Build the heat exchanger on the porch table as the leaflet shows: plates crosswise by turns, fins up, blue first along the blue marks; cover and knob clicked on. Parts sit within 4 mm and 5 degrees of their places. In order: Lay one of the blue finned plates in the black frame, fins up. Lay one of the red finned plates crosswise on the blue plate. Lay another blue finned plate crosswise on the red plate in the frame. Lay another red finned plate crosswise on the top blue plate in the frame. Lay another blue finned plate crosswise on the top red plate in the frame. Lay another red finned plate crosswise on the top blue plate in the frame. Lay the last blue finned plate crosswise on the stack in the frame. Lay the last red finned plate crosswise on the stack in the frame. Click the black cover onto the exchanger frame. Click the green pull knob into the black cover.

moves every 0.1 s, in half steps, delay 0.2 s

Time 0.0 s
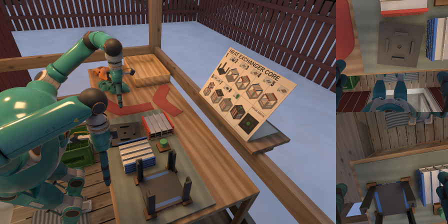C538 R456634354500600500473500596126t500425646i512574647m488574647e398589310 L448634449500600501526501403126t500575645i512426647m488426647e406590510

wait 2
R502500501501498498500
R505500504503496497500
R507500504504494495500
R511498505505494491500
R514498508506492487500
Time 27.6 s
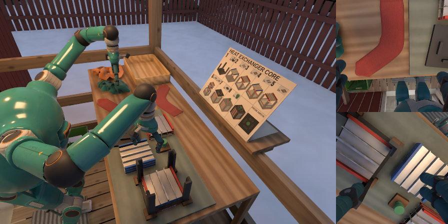C538 R484646387500600500416501553081t500450645i512548647m488548647e442607328 L434634498500600501526501403126t500575645i512426647m488426647e380598544

R459524555502540501500e505488518
R462554551502538501500
R465580546501538502500
R473594534501540502500
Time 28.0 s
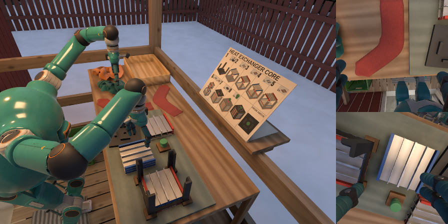C538 R475652398501600500434501575081t500450645i512548647m488548647e443606332 L434634498500600501526501403126t500575645i512426647m488426647e380598544

R483596522500538500500
R491576510500532500500
R498548501502526501500
R500522500
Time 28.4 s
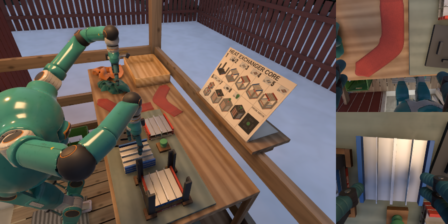C538 R471671403500600499457501590081t500450645i512548647m488548647e447611334 L435634498500600501526501403126t500575645i512426647m488426647e380598544

R501508498500504500500
R500500500
hold
hold
hold
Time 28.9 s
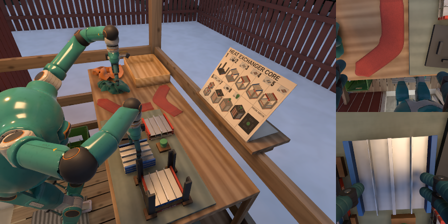C538 R471674403500600500463500593081t500450645i512548647m488548647e447612333 L434634498500600501526501403126t500575645i512426647m488426647e380598544

R500518500t500507500i500495500m500496500
R500534500
R500530500t500505500i500495500m500496500
R502514501501500498500t500503500i500495500m500495500
R500504500t500504500i500495500m500495500
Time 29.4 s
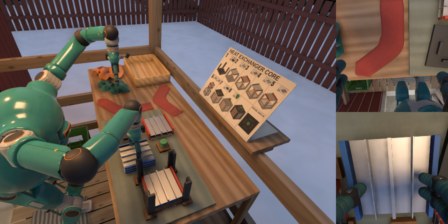C538 R471678403500600499463500593072t500456645i512544647m488545647e448614333 L434634498500600501526501403126t500575645i512426647m488426647e380598544

Rt500504500i500495500m500495500
R500500500t500499500i500499500m500495500
Rt500506500i500496500
Rt500520497i500485498m500486498
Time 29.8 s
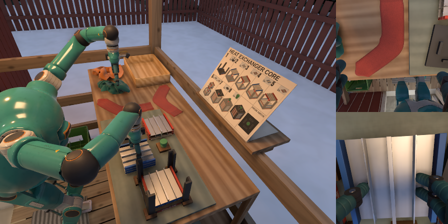C538 R471679403500600500463500593066t500458645i512541647m488540647e447614333 L434634498500600501526501403126t500575645i512426647m488426647e380598544

R500498500t500533491i500475495m500477495
R500488500t500536489i500472494m500473494
R500472500t500537488i500470493m500471493
R500448500e491474502
R500428500
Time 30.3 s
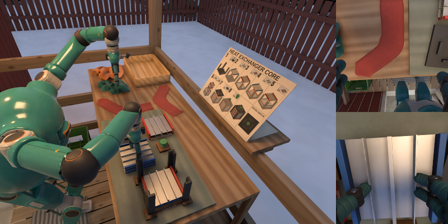C538 R471676403500600500463500593061t500461645i512540647m488540647e447613333 L435634498500600501526501403126t500575645i512426647m488426647e380598544

R501416498
R504416495
R516418482
R527422466
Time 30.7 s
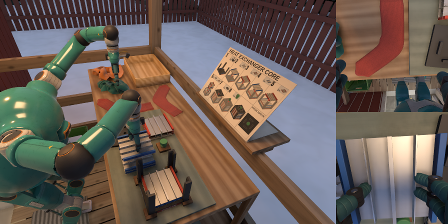C538 R471660403501600500463500593061t500461645i512540647m488540647e445607333 L434634498500600501526501403126t500575645i512426647m488426647e380598544

R538438451
R545458440
R548480437
R550494438
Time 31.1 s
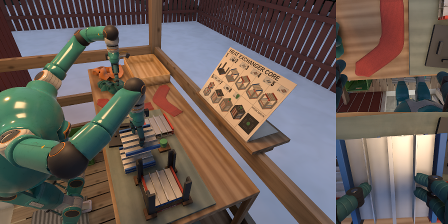C538 R479647393500600500463500593061t500461645i512540647m488540647e442605330 L434634498500600501526501403126t500575645i512426647m488426647e380598544

R550500438e491504483
R548500437
R548498437
R547500439
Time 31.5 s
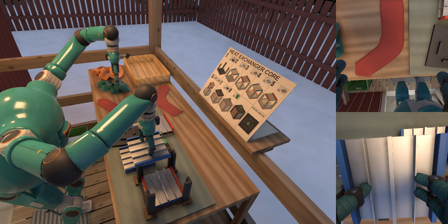C538 R489646380500600500463500593061t500461645i512540647m488540647e440606327 L435634498500600501526501403126t500575645i512426647m488426647e380598544

R547506441
R543512446
R533516458
R520518475
